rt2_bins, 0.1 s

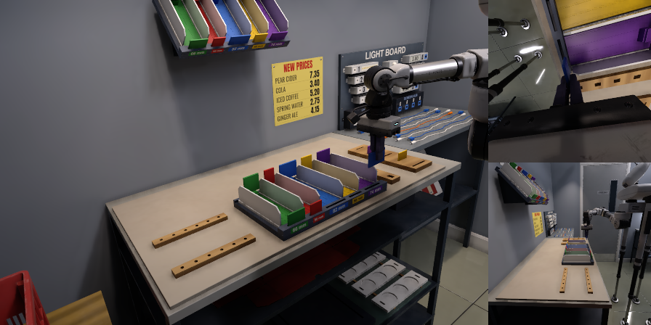R 554 -46 130, 1 -5 -100, 100 1 0, 4. Base. Camera -8 740 484, 81 -47 -36, -53 -84 -9

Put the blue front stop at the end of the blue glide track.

0 127 146 128 128 128 128 254 128 128 128
